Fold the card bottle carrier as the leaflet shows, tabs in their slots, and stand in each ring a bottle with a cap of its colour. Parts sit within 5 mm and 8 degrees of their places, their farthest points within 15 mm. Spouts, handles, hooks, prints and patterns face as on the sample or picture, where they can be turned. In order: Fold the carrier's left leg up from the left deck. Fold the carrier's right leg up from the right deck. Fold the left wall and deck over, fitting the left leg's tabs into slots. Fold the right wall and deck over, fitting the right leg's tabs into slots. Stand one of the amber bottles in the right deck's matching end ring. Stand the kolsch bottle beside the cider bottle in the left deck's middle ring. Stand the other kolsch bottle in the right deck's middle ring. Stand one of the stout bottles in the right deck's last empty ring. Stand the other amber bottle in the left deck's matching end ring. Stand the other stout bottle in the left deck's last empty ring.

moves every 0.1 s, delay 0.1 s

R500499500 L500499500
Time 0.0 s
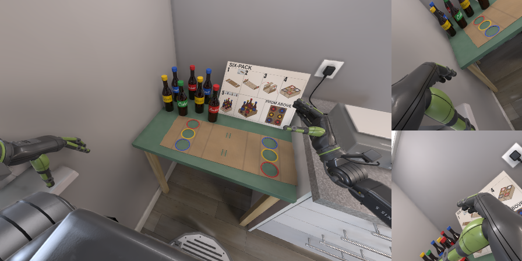C547 R585584345418488555556467576096t515488623i521606624m504606625r487607622l472604602e625588229 L406600307500600499467499406096t515512623i521394624m504394625r487393622l472396602e394610241 E519547

R500497500 L500497500
R500491500e500492500 L500491500e500492500
R500487499e500486500 L500487499e501487499
R501488499e500488500 L500489500e502489498
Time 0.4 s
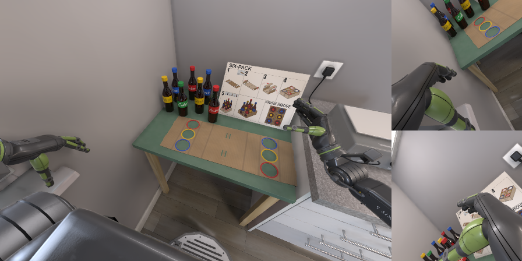C547 R584583345418488555556467576096t515488623i521606624m504606625r487607622l472604602e625589229 L406599307500600499467499406096t515512623i521394624m504394625r487393622l472396602e393611242 E519547

Re500495500 L501495500
R500499500
L500499499
hold
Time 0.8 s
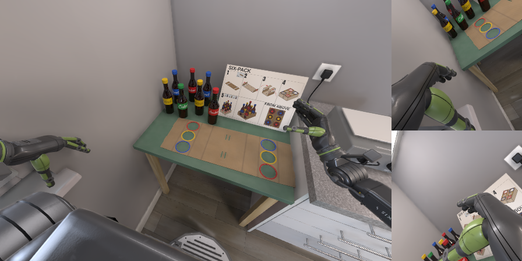C547 R585584345418488555556467576096t515488623i521606624m504606625r487607622l472604602e625588229 L406600307500600499467499406096t515512623i521394624m504394625r487393622l472396602e393610241 E519547

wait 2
Li499500500m500508500r500503501
Li497500500m500530494r500525500l501510505
Li495500500m501552474r501555484l504540505
Li495500500m502550454r502558458l507562483
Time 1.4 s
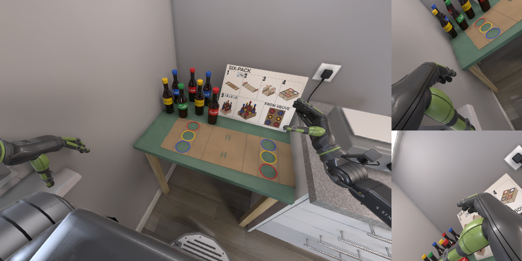C547 R585584345418488555556467576096t515488623i521606624m504606625r487607622l472604602e625588229 L406600307500600499467499406096t515512623i520394624m504407624r487402623l472398604e393610241 E519547

Lm502528458r502536448l506550456
Lr501511463l503522457
Ll500502475
Ll500500494
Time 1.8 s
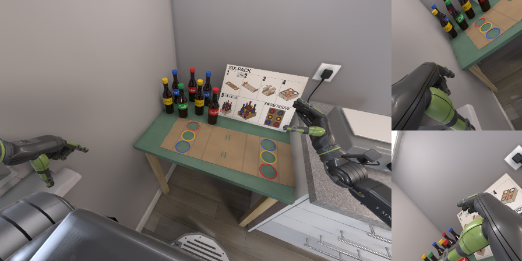C547 R585584345418488555556467576096t515488623i521606624m504606625r487607622l472604602e625588229 L406600307500600499467499406072t515512623i515395624m506456575r490460568l479462565e393610241 E519547

Ll501500498
Ll501500498
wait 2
Ri498500500m500487500r500495501 Ll500499499
Ri496500500m500461491r500472499l501485506
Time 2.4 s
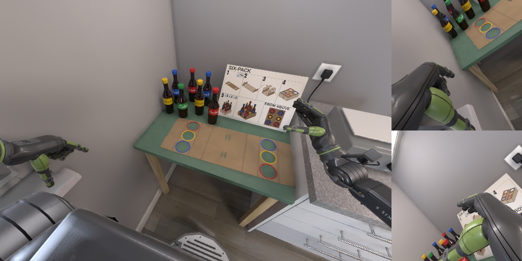C547 R585584345418488555556467576096t515488623i521606624m504606625r487607622l472604602e625588229 L406600307500600499467499406072t515512623i515395624m506456575r490460567l479462560e393610241 E519547

Ri495500500m501444468r501440477l505454502
Rm502455454r502443452l507438477
Ri498500500m502479461r505469448l506455454
Rr502494470l504484459
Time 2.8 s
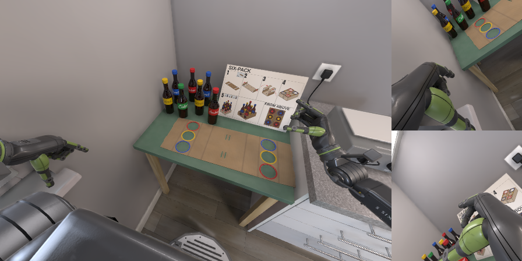C547 R585584345418488555556467576072t515488623i516604624m505545586r490542586l477545592e625588229 L406600307500600499467499406072t515512623i515395624m506456575r490460567l479461560e393610241 E519547

Rr500499493l500499480
Rr500500498l501500497
Rr500500498l501500497
hold
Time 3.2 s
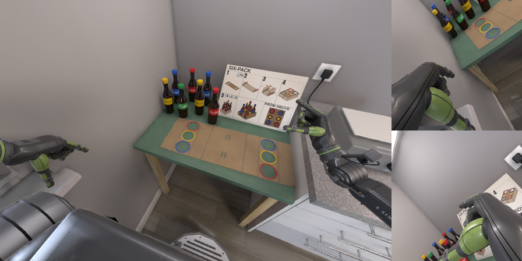C547 R585584345418488555556467576072t515488623i515606624m506544575r490540567l479539560e625588229 L406600307500600499467499406072t515512623i515395624m506456575r490460567l479461560e393610241 E519547

Rl500500498
R500499499500500501500t500505501i500495501r500500499 L501501501t500495502i500510502
R498496497499498507500t500512501i500489501 L508507509501501498500t500488501i500517498e500497491
R496492494498495514500t500514501i500487501l500501500 L516515518502501495500t500488501i500516496e498492483
R494488491496493522500t500512498i500486494 L527524527502502493500t500489498i500513487e500496489
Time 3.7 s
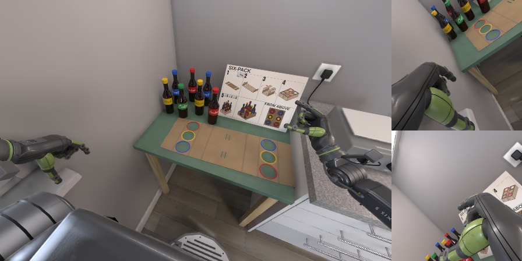C547 R584583344417482553556472578058t515496624i515596625m506544575r490540566l479538560e625588229 L409602310502600500466501406056t515504625i515409624m506456575r490460567l479461560e393610240 E519547

R493486489495491529500t500510492i500487486 L537530535503502492500t500490493i501512485e505507504
R495485489495490532500t501512483i501488483 L544530539505501492500t500488486i500504492e510515515
R497487489495489532500t501510485i500497492 L548526539506501493500t501489485i501503495e512517521
R498487489495489532500t499504492i500497496 L551521538506500494500t500493494i500501499m500500499e513517526
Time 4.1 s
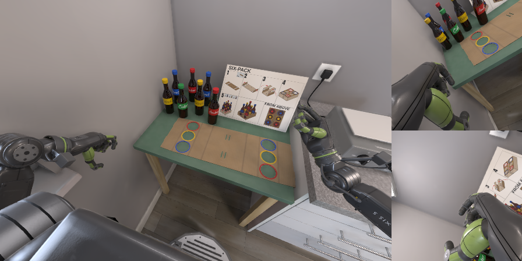C547 R582575339428446543548506587032t517514610i516578609m506544575r490540566l479539560e625589227 L429616327515599505464510407033t516487612i516421610m506456575r490460567l479461560e396613243 E519547

R499488490495489531500t499501500i500499499 L552516538507499495500t500493502i502510496m500500497r500500498l500500498e516518530
R501489490495489531500t499507500i501492496m500500497r500500498l500500498 L553510538508498496500t500499499i500499500m500501500r501500500l501500500e521520534
R502490490495489531500t500503499i500498500m500500499r499500500l500500499 L554505537509497496500t500493495i501506498m500501499r500500498l500500499e527521537
R503492491496489532500t501509496i501493498m500500498r500501498l500500498 L555500537510495497500t500501495i499496501m500500501r500500501l500500501e535521538
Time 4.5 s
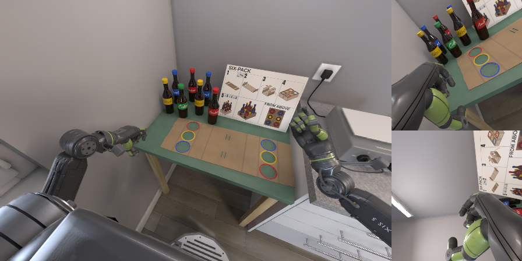C547 R583570335450422538527528592025t515519609i517574607m506544573r490540565l478539559e624590226 L449621342520597514466520408026t516482610i517426608m506457574r490460566l479461559e401619254 E519547

R503493492496489532500t501498498i500503501m500500501r500500501l501500501 L554496537510493499500e543520539
R504494492496489531500 L548492535509489500500r500500501
R505497492497490531500l500500501 L540491532508486501500i500499500
R505498493497490532500 L528491527506482503500
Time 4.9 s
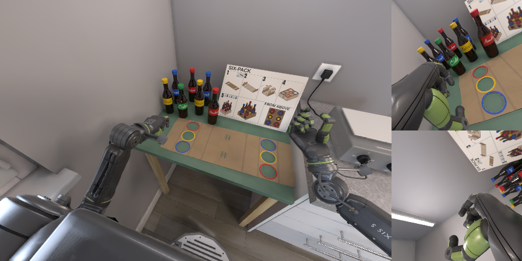C547 R586567331491408538490539592027t516518606i517576608m506544574r490540566l479539559e623592223 L473619360517594531481534408027t516482607i516424608m506456574r490460566l478461559e424629274 E519547

R504498493497490532500 L515492522504479504500
R504500493498490532500 L501494516501475505500
R504502494498490532500 L490497511499472505500e524497521
R503503494499491532500 L486498506499475504500e511495517
